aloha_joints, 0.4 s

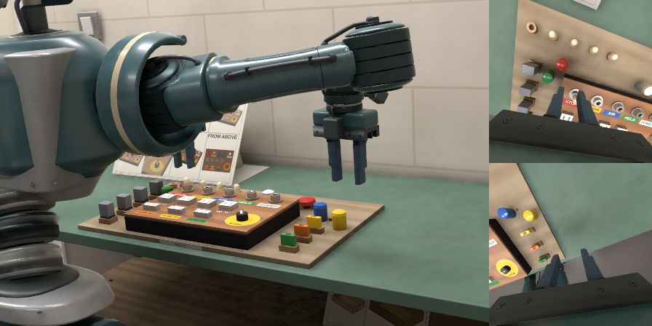R joints 118 74 -122 116 -86 83 -131, 384 -350 162, -1 -1 -100, -17 -99 1, 40. L joints 74 29 -74 84 75 -96 57, 520 141 114, 0 0 -100, 9 -100 0, 25. Torso joints 375. Base. Camera -730 -902 530, 79 55 -26, 55 -83 -9
[1.283, 0.510, -1.293, 1.462, 1.307, -1.675, 0.992, 0.23, 2.056, 1.296, -2.125, 2.029, -1.497, 1.449, -2.281, 0.36, 0.375, 0.000, 0.000, 0.000]

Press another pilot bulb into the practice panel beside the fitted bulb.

[1.278, 0.457, -1.295, 1.109, 1.271, -1.580, 0.703, 0.23, 2.056, 1.296, -2.126, 2.029, -1.497, 1.449, -2.281, 0.36, 0.375, 0.000, 0.000, 0.000]
